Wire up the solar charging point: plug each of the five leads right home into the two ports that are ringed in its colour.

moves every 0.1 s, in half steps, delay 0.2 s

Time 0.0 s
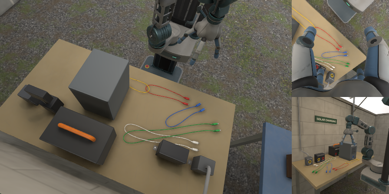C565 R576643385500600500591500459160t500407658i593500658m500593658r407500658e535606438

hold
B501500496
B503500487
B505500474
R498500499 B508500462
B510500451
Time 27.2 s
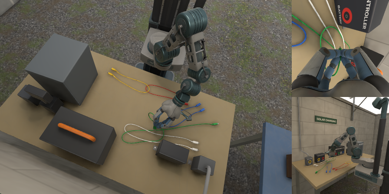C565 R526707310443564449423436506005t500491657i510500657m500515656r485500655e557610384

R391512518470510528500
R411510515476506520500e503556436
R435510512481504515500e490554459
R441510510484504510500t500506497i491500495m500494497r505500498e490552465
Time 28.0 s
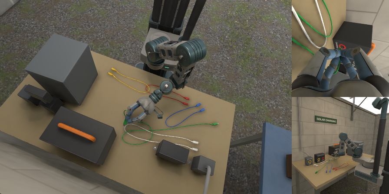C565 R492710315426530440443425533006t500491657i510500657m500515656r485500656e557632362

R436514507485500506500e453558491
R448510506486500503500i492500496m500496498r503500499e449540510
R446510505486500503500
R442512508488498503500i491500495m500495497r505500498
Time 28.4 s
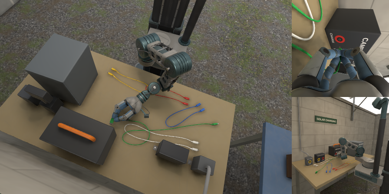C565 R477713317424518438447428544006t500490657i510500658m500515656r485500656e546645360

R446514505488498503500r504500498
R444508507488498501500r505500498
R452506507490498500500t500507496i490500494m500494497r506500497
R469506501494498501500t500508496i489500494m500493497
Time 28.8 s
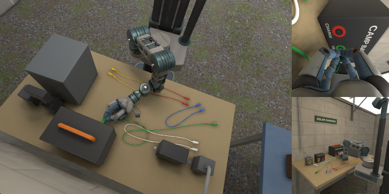C565 R464715319423510436448431551006t500490657i510500658m500515656r485500656e529653372

R484502502t500507496i490500494m500494497e473512540
Rt500505497i492500496m500496498r503500498
R500498500
hold
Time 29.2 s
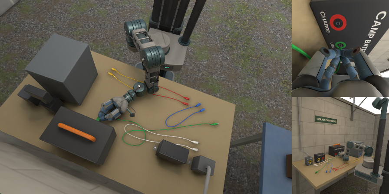C565 R459715319424508436449432553006t500491657i510500657m500515656r485500655e522656379

hold
R500502498498500499500
R499502494e497504503
R499500494e496506507
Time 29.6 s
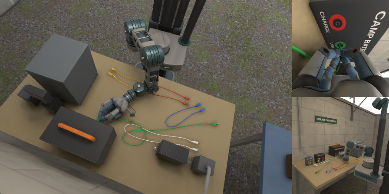C565 R460716319424508436448433553006t500490657i510500657m500515656r485500655e522656379

R499500496e495504512
R497500495e494506508
R497500495e494506508
R497502495e495504503
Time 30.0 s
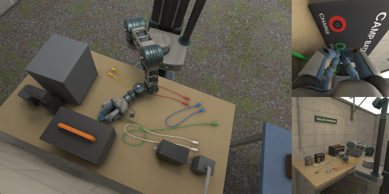C565 R459716317424508436448433553006t500490657i510500657m500515656r485500655e521657381

R499502494e495504505
Rm500495498r504500499
Rt500507497i490500495m500494498r505500498
Ri489500494m500493497r506500497
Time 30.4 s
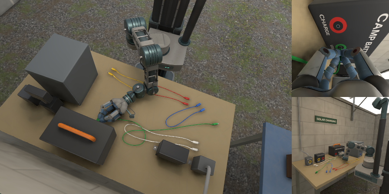C565 R459716317424508436448433553006t500490657i510500657m500515656r485500655e520658382

Rr507500497
Rt500507496
R498500500
R500500502
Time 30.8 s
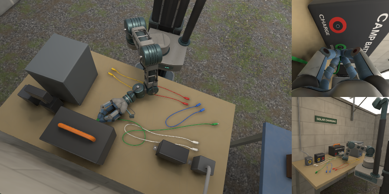C565 R459716317424508436448433553005t500491657i510500657m500515656r485500655e520658382

R501500504
R501500506t500505498i492500496m500496498r503500499
R503498503
R504494501
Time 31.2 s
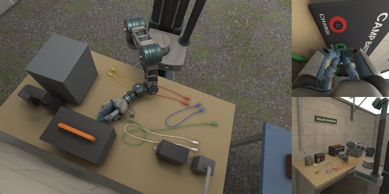C565 R459716317424508436448433553005t500491657i510500657m500515656r485500655e521657383

R504496499t500504498i495500497m500499499r501500499
R501498498
R499500496
R499500494
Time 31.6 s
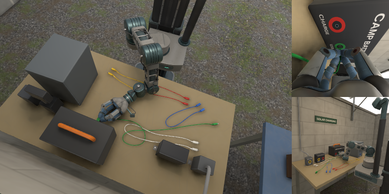C565 R460715317424508436448433553006t500490658i511500657m500516656r484500656e521657383

R499500494
R497502495
Rm500498500
hold
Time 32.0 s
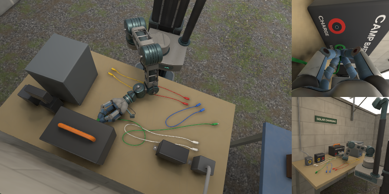C565 R460716316424508436448433553006t500490657i511500657m500516656r484500655e521657382

R500500498i493500497m500497499r503500499
Rt500505497i492500496m500496498r504500499
Rt500507497i489500495m500493497r506500498
Rt500510495i485500492m500489495r511500495
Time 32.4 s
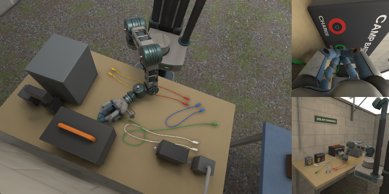C565 R460716316424508436448433553006t500491657i511500657m500515656r484500655e521657382

Rt500511494i483500490m500487493r513500493
Ri483500490m500487493
Rt500511494
Rt500509495i485500492m500490495r509500495
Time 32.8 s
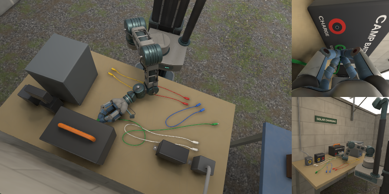C565 R460716316424508436448433553004t500491657i510500657m500514655r486500655e521657382

Rt500505498i492500496m500496499r503500499
hold
R497504495t500506497m500496498
R494506491t500507496i489500494m500494496r506500497
R491506488t500508496i488500494m500492496r507500497
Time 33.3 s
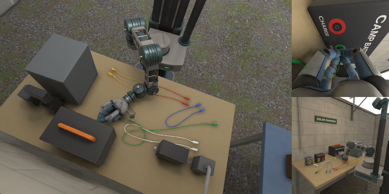C565 R459716316424508436448433553005t500491658i510500658m500515656r485500656e520657382

R490504486498500500500t500506497i491500495m500496498r504500498
R491502482i491500496
R491500480
hold
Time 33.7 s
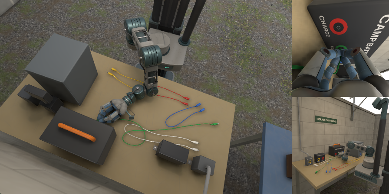C565 R459717315423507436449433554005t500491658i510500658m500515655r484500656e520659381

Ri490500495m500493498r508500497
R500500498t500507496i489500494m500492497r510500496
Rt500508496i487500493m500490496r511500495
Rr511500495
